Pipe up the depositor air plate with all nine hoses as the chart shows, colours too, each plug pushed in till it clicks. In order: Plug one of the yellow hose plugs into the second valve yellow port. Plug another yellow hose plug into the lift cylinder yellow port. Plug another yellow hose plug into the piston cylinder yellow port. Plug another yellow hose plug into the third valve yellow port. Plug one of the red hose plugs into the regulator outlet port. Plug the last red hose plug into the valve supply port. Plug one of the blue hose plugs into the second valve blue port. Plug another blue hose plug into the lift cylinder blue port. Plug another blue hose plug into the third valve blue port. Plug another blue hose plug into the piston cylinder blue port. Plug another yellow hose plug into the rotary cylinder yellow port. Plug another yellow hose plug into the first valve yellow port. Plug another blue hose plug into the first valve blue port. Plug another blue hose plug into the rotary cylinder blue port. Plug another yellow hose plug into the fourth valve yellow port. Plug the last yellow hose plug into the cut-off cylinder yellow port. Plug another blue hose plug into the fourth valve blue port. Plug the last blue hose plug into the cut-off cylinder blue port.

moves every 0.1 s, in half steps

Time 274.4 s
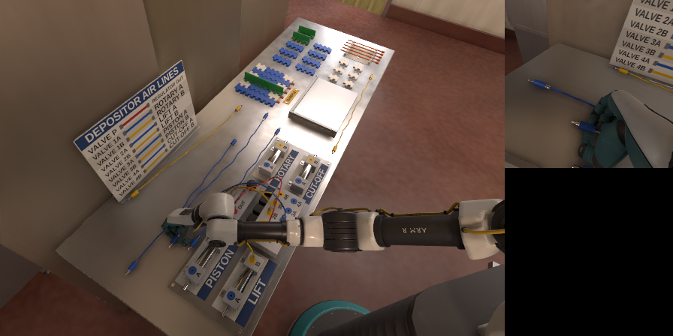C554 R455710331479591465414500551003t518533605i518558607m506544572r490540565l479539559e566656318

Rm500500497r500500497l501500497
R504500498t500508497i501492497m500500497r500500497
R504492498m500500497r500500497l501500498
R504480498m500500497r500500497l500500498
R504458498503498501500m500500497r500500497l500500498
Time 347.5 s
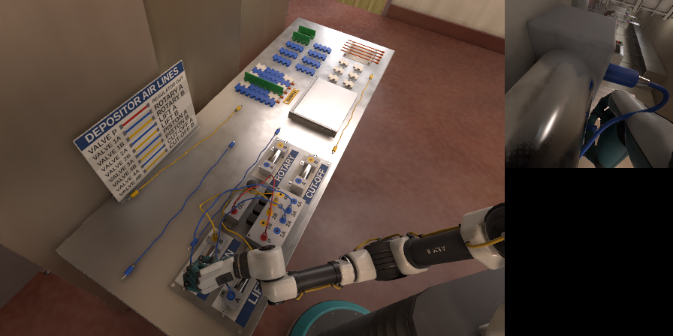C554 R471695307422539549443488419002t515535605i518558608m507546562r490544556l478542551e600675308

Rt500497501i500503500
R502498499502500499500t500495501i499505500
R501494497505500496500
R501486497510500493500t500498500m500499502r500499501l500499501
R500482496514500492500t502500500m500498506r500498505
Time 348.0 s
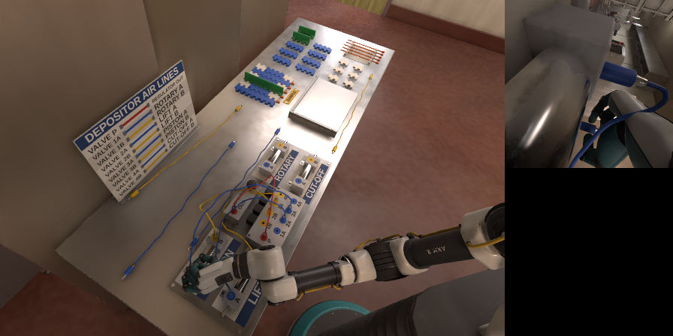C554 R471694307423539550443492418009t514530606i518563608m507545563r490543556l478541551e600675308

R502482495516500491500m500498507r500499504l501498505
Rt502500500m500499507r500498506l501499503
R501492497505500496500m500500506r500499505l501499506
Rr500499504
Rt501500500
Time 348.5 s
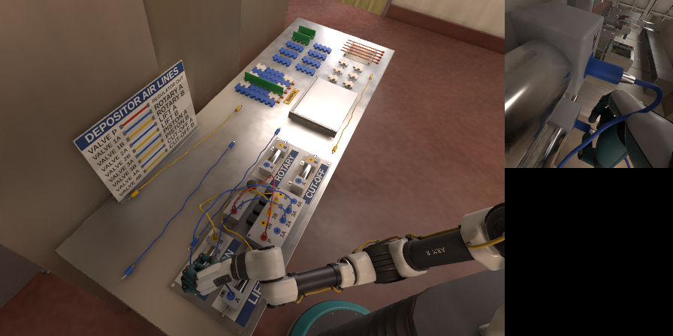C554 R471692306424539552443500418008t517530606i518564608m507543573r490541564l479539558e598675306

Rm500500501r500500502l500500502
hold
hold
R503498497
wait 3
R502496499500502500500t500505500i501494500
R500496500
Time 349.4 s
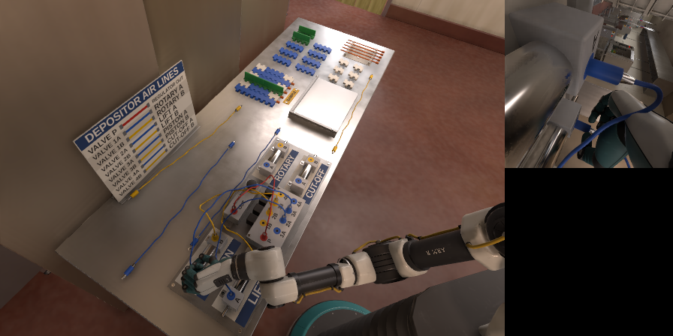C554 R471692306425540552443500418007t518531606i518562608m507543574r490541566l478539560e599675306

Ri501494500
Rt500497500
Rt500501498i500496497r500500499l500500499
Rt501505497i501494496m500500497r500500497l501500497
R502498499t501509496i502492495
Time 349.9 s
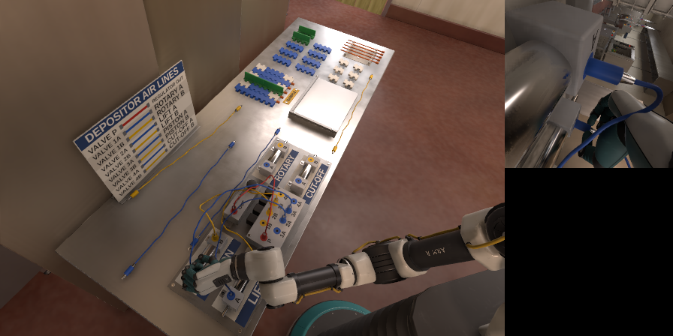C554 R471692306425540553442500418002t518533606i518557607m507543573r490541565l479539559e598675306

Rm500500497r500500497l501501497
Rt500509496i501491496m500500497r500500497
Rm500500497l500500498
Rm500500497r500500497l500500498
Rt501508496i502491495m500500497l500500498
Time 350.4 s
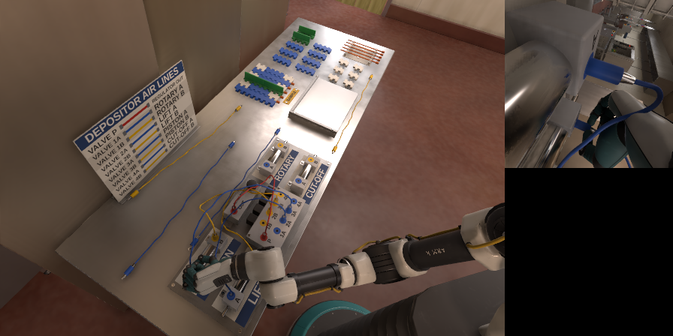C554 R471692306425540553442500418001t517534606i518557608m507543568r490541560l479540555e598675306

R502500499t502515492i503485491m500500497r500500497l500501498
R502502499t503522486i505479484r499501498l500501498
R505510502t503523485i505478483m500501498
R509520505496500502500t503524485i505477483m500501498r500501499l500501499
R508526508494500502500r500501498l500501499
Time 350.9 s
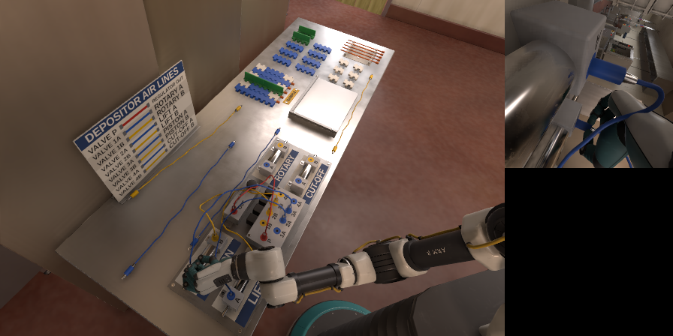C554 R471692306424539552443498418001t517535606i518558608m507544564r490542558l478541552e599675307

R503528507494500502500m500501499
R502528504
R501528497497502497500
R505528496498502496500
R510528498
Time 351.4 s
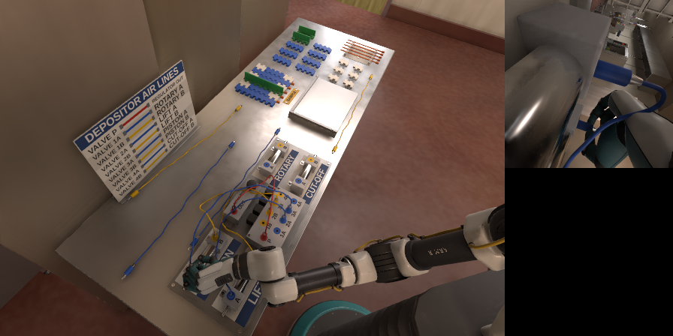C554 R471693306423538551443494418000t514536605i518558609m507545563r490542556l478542551e599675307

R512528502
R511528506
R508530508
R504532505
R503536503
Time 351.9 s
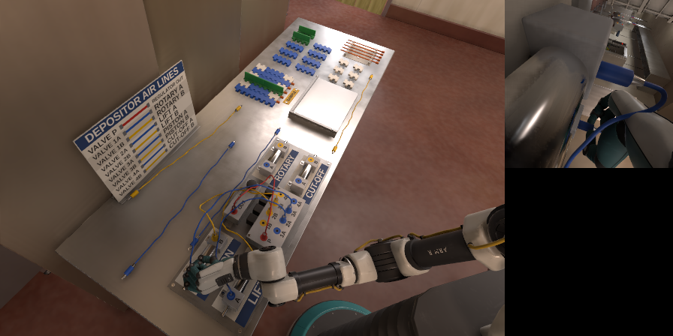C554 R471693307423538551443493418000t513537605i518558609m507545563r490542556l478542551e599675308

R505538502
R504532500503502492500
R502518499506502489500
R501510497508500488500
R501510497
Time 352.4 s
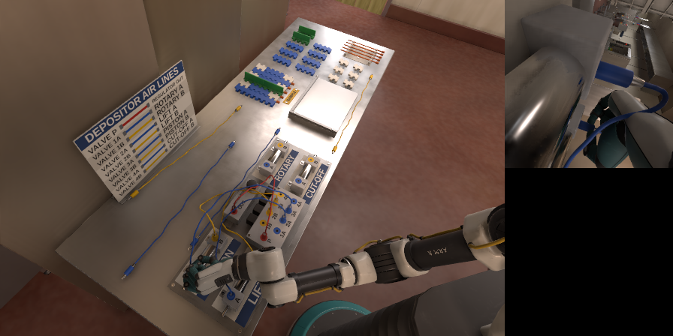C554 R471694306424539552442497418000t513536605i518558609m507545563r490542556l478542551e599675307

hold
hold
R502500499
R504490498
R502490499
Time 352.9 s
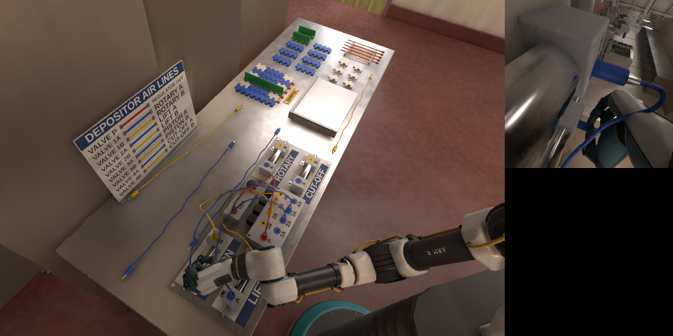C554 R471693306425540552443499418000t514536606i518558609m507545563r490542556l478542551e599675307

hold
R503492497
hold
hold
R504496498t503512493i503486492
R502498499t499500500i500499500
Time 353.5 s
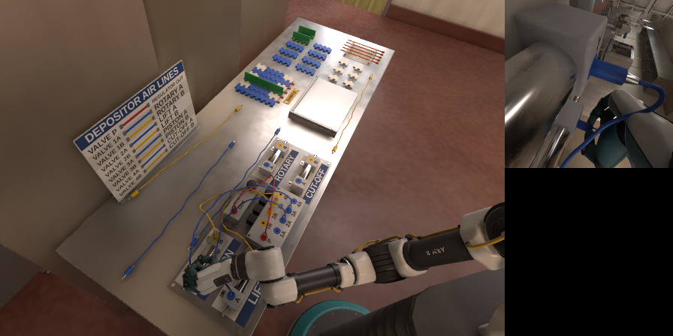C554 R471693306425540552443499418001t515536606i518558609m507545563r490542556l478542551e599675306

Rt500498500i500502500
R502498499t500496502i500504500
Rt501492501i499508499m500499503r500499502l500499501
R503498497t502492500i499508498m500499507r500497503l500500503
R515488489t502497499i499504499m500498507r500499506l500499504
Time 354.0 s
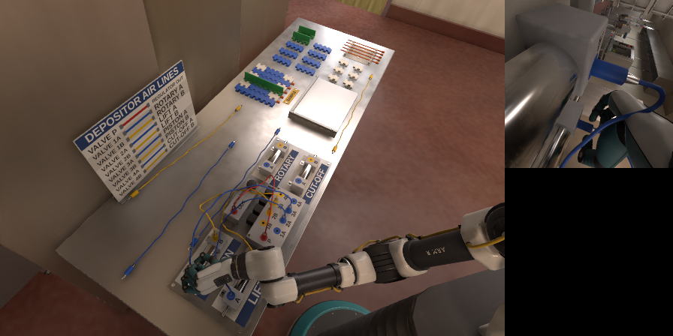C554 R471693306425540552443499418014t516527607i517567608m507544568r490540559l478541553e599675307

R530472479500502500500i500500499m500500506r500500504
R537440474t501502500i500498500m500500504r500500503l501497504
R535410474500506500500m500500503r500500502l501498503
R527384493496520500500r500500502l501499503
R522382517491538499500r500500502
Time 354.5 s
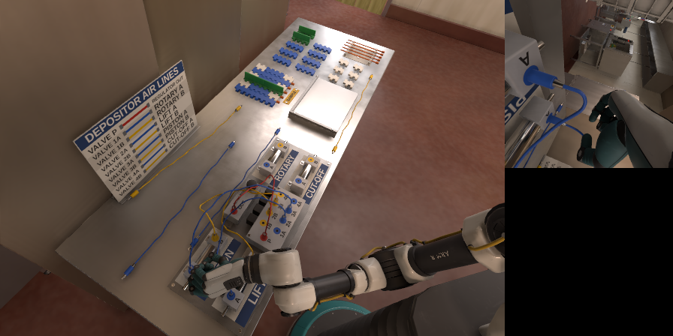C554 R478676303429541557436498423011t517529606i517566608m507543573r490540564l479539558e602677303

R523412560487554499500r500500502
R526452598485564500500r500500502l500500501
R530482622485570500500
R532492627485570500500
R532494627485568500500
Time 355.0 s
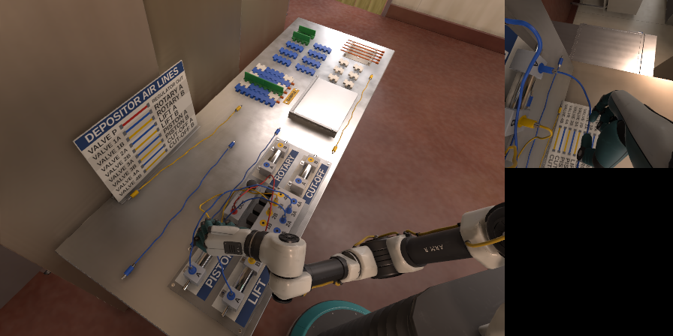C554 R486667328465551579407491464011t517529606i517566608m507543574r490540566l479539560e597674309

R534494627485564500500
R530494617489554500500
R526494598493540499500
R517496560497522499500
R509496527
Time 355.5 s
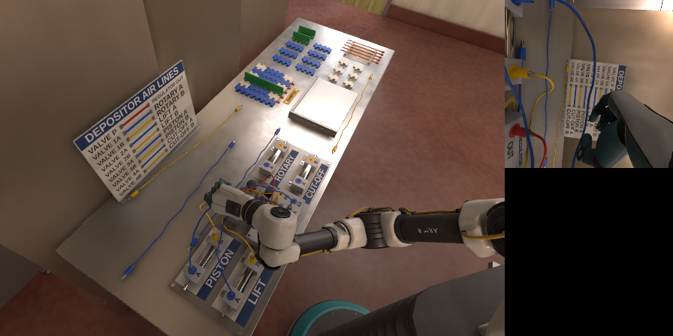C554 R493667350492557582401490497011t517529606i517566608m507543574r490540566l479539560e593668326

R503498503500502500500
hold
hold
hold
R500498500
R500498500
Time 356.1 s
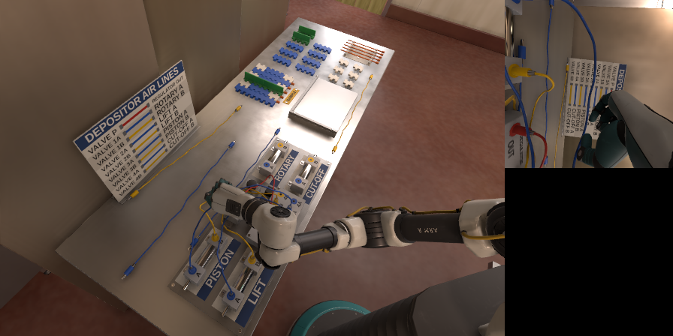C554 R493667350492557582401490498011t517529606i517566608m507543574r490540566l479539560e593668326

hold
hold
R501498497
B499498501
B497496502
B494492503
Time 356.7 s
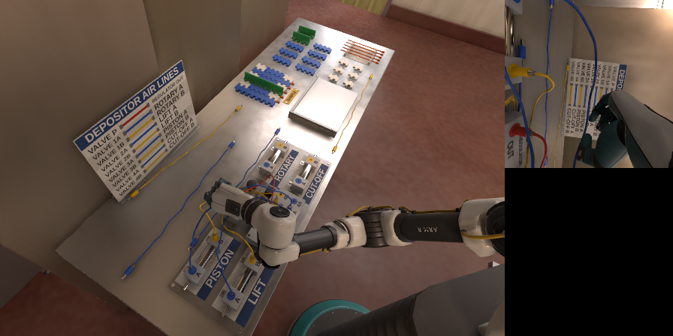C554 R493667351492557582401490497011t517529606i517566608m507543574r490540566l479539560e593668327

B492488504
B490485506
B487482507
R502496499 B485479508
B483476509
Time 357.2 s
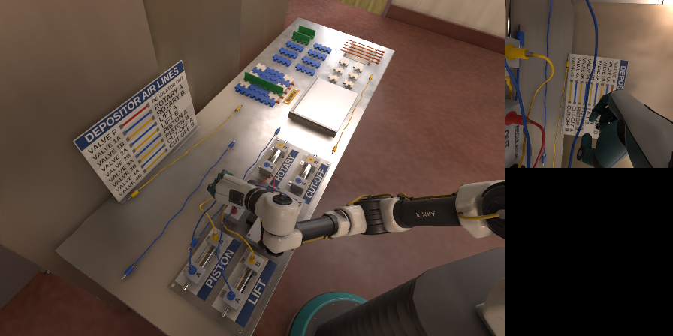C554 R494667358490557582401490495011t517529606i517566608m507543574r490540566l479539560e595668336

B481473511
B479470512
B478468513
B477466513
B475464514
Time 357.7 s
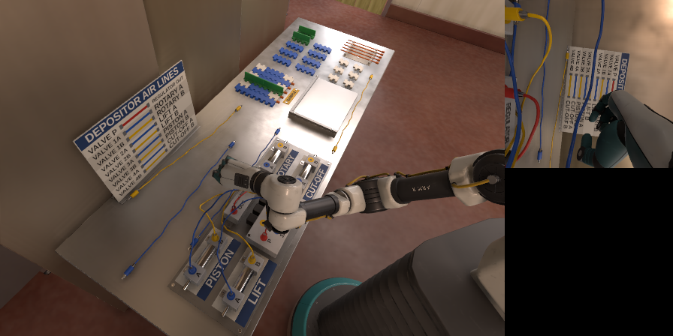C554 R496667370487557581401490491011t517529606i517566608m507543574r490540566l479539560e598668352

B474462515
B474462515
B472460515
B472460516
B472460516
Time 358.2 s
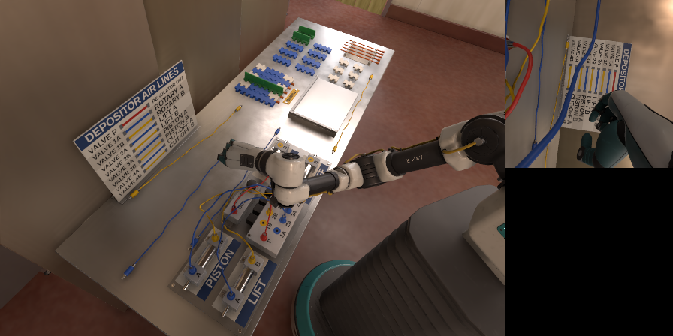C554 R498667386482557580402490485011t517529606i517566608m507543574r490540566l479539560e600668372

B472459516
B472459516
B472460516
B473461515
B473461515
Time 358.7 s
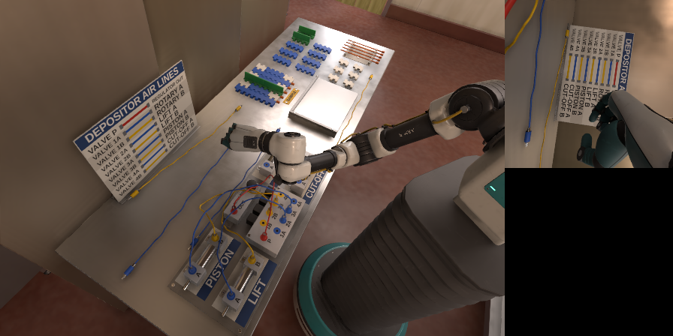C554 R499667402477557579403490480011t517529606i517566608m507543574r490540566l479539560e602668394

B475463514
B476465514
B477467513
B478469512
B480472511
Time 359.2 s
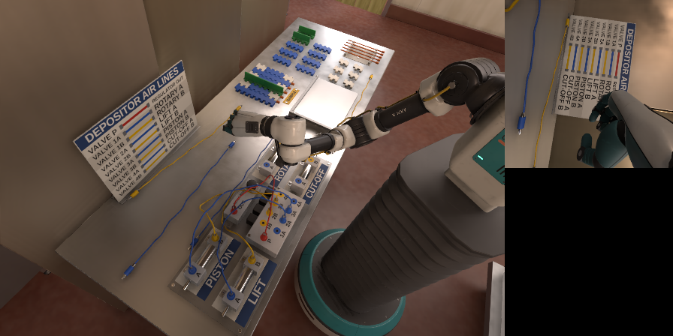C554 R499667414474557578404490476011t517529606i517566608m507543574r490540566l479539560e602668413

B482474510
B484477509
B486479508
B488483507
B490487505
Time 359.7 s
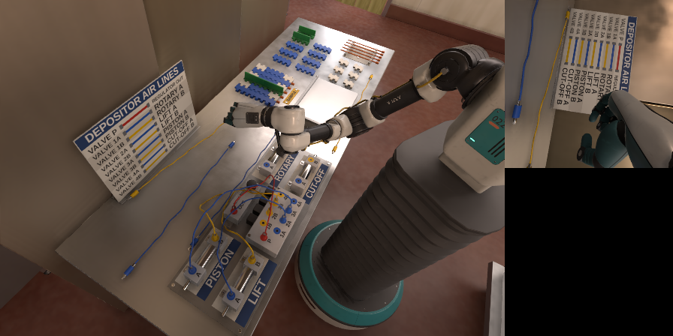C554 R498667424471557577404490472011t517529606i517566608m507543574r490540566l479539560e601668425

B493490504
B496493503
B498496501
hold
hold
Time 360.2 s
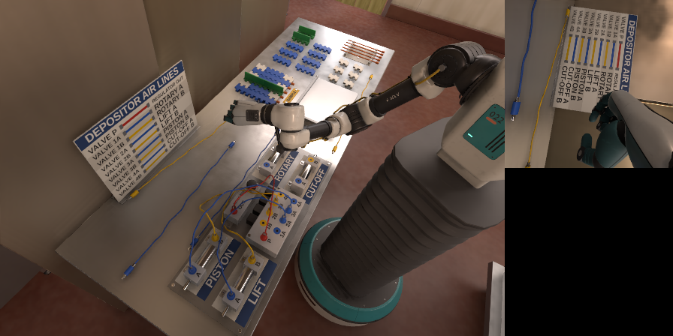C554 R498667426471557577405490472011t517529606i517566608m507543574r490540566l479539560e601668428

hold
hold
hold
R501512534498512498500
R502528570494526499500
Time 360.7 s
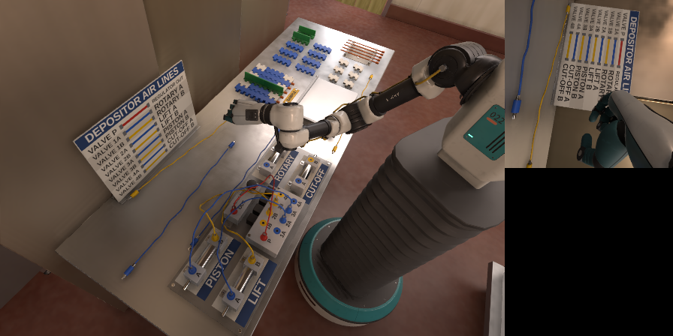C554 R498669429475558578403490476011t517529606i517566608m507543574r490540566l479539560e601668429

R500544603490544497500
R498548615487554496500
R496548620485564496500
R496544620485568496500
R496544620483568496500
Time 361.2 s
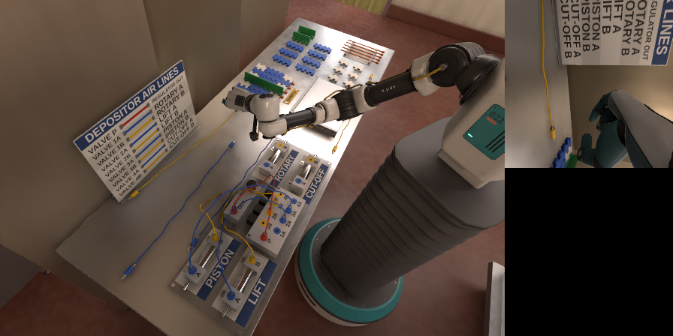C554 R499680454509566575402492518011t517529606i517566608m507543574r490540566l479539560e594660437

R498544619485566496500
R499552609487558496500
R500560589490546497500
R501564554492530499500
R501564524496516501500
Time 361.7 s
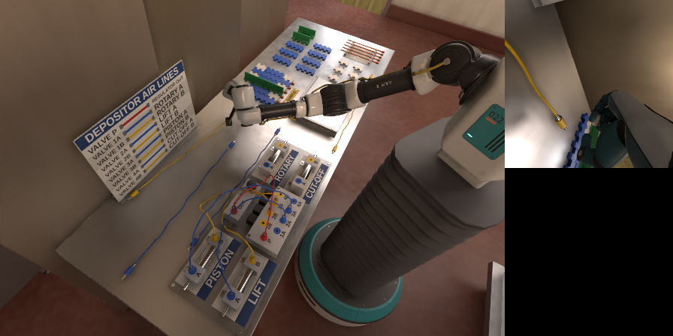C554 R500695477541572556419500559011t517529606i517566608m507543574r490540566l479539560e581652433

R502544502498506500500
hold
hold
R502496498
hold
hold
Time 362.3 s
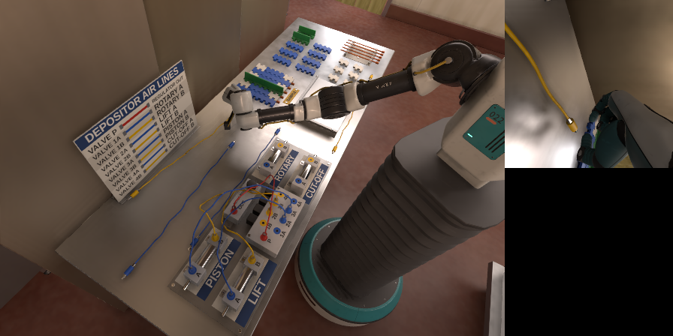C554 R499700477542572555420500560011t517529606i517566608m507543574r490540566l479539560e579652429

R502518498500492500500
R502538498500484500500
R502546498
R502534500500492500500
R502516498
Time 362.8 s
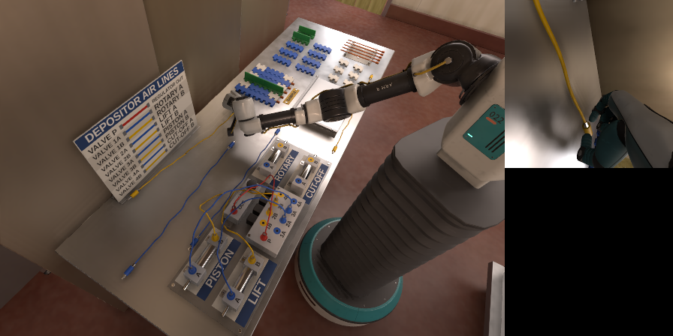C554 R499708477538572558416500554011t517529606i517566608m507543574r490540566l479539560e580654428

hold
hold
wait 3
R504496499t501499500
R506494499
hold
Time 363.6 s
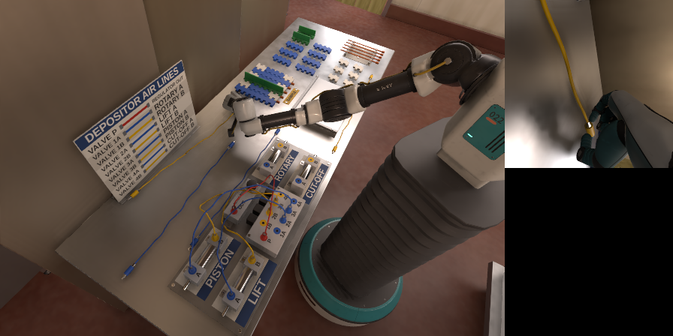C554 R499708477537572558416500554011t518528606i517566608m507543574r490540566l479539560e580654428

hold
R502496500
hold
Rt500505500i501495500
hold
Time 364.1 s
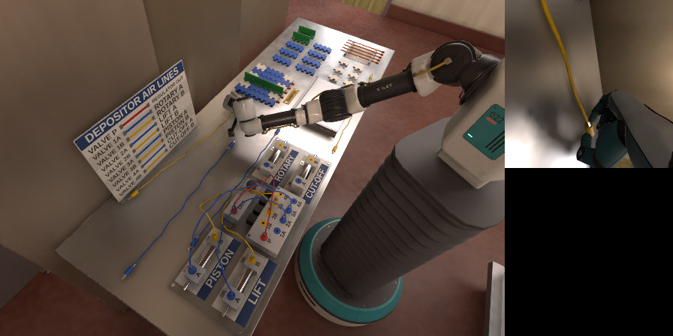C554 R499708477537572558416500554008t518530606i518563608m507543574r490540566l479539560e580654428

Ri501495500
Ri501495500
Ri500495500
R504496499t500499500i499500500
Rt500502498i500498498r500500499l500500499
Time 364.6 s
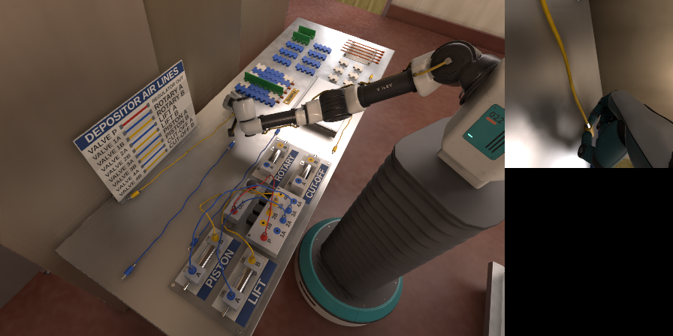C554 R499708477537572558416500554004t518532606i518559608m507543574r490540566l479539560e580654428

Rt500506497i501495497m500500497r500500497l501500497
R502490500t501503498i501496498
R502482500t500503499i501496499m500500497r500500497l501501497
R506464497m500500497r500500497l500500497
R509442495501502504500m500500497r500500497l500500498
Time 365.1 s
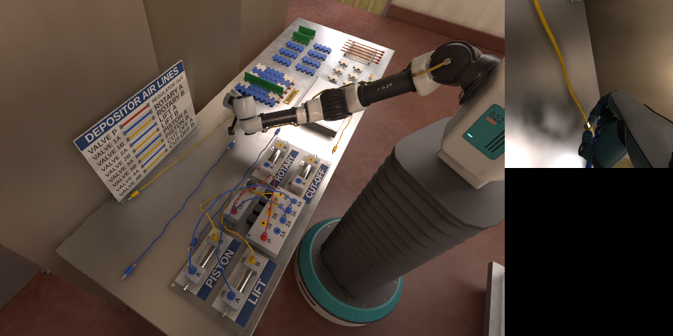C554 R499705477537572558416500554002t518534606i519558608m507543569r490540561l479539555e581654430

R522430485499502508500m500500497r500500497l500500498
R541434472498502514500i500495497m500500497r500501497l500501498
R557444460498502516500t501504498i501494497m500500497
R568448452497504523500t500506497i501493496m500500497r500501498l500501498
R577450443494506527500i502492496m500501498
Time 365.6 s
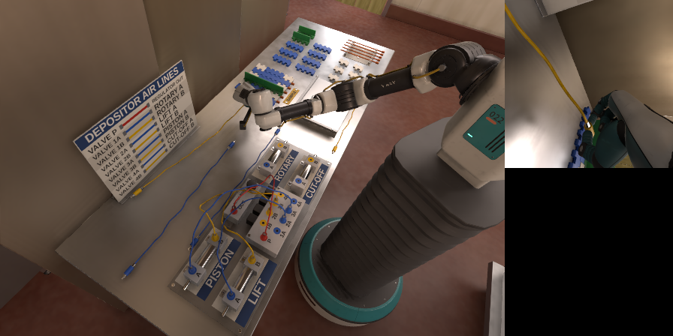C554 R510691469528578557417489555002t518534606i518558608m507544564r490541557l479540552e594656444

R586450438490506534500t501508496i502491495r499501499l500501499
R595450430487508538500t501508496m500501499r499501499l500501499
R603450425482510545500
R608450423477512550500r500501499
R612450420473514552500
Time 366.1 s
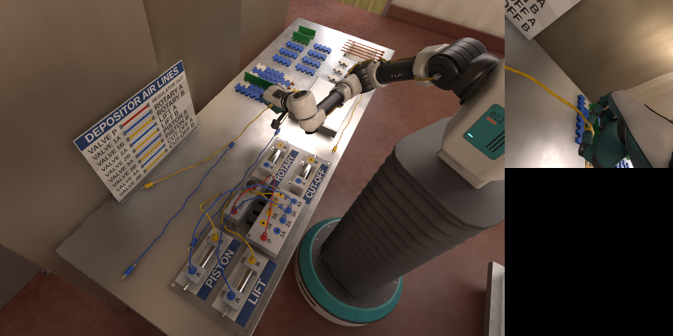C554 R532681452501589545429469563003t518534606i519558608m507545563r490542556l478542551e611649463

R612450418469516553500
R607450415463516554500
R592452421462516550500
R577456427466516545500
R561460433469518539500
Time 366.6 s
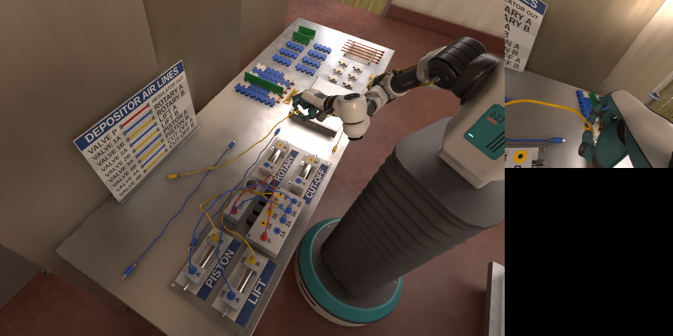C554 R553670434467592521451464580003t518534606i519558608m507545563r490542556l478542551e632658459

R519460431465520539500
R464458426460522544500
R421470424458524546500r500501500
R405490426456524544500t500504498i500494497
R432534459459522540500t500503498i500495497
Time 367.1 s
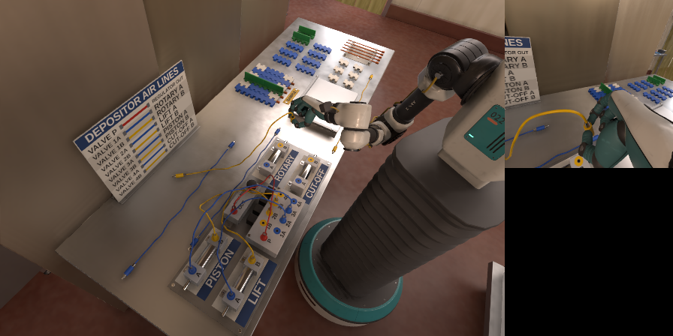C554 R541664417439579502477481596003t518534606i519558608m507545563r490543556l478542551e634676426

R470578504463522537500t500503499
R502606530470518528500t501504498
R512608527477514521500t501505498i501493497
R507588509486508512500t501506497i502493496
R504568497
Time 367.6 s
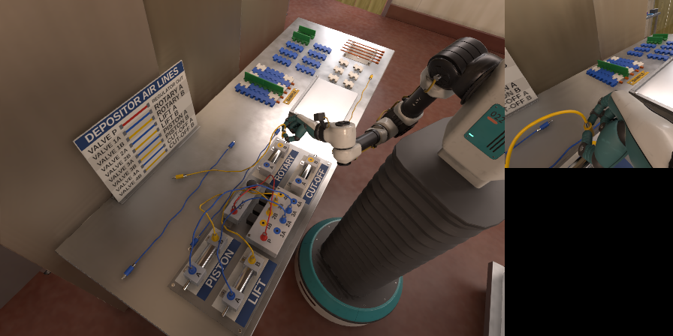C554 R539684421426567495491497600003t518533606i518558608m507545563r490543556l478542551e645673433

R499538496t500505497i501494496
R499516496t500503499i500496498
hold
hold
hold
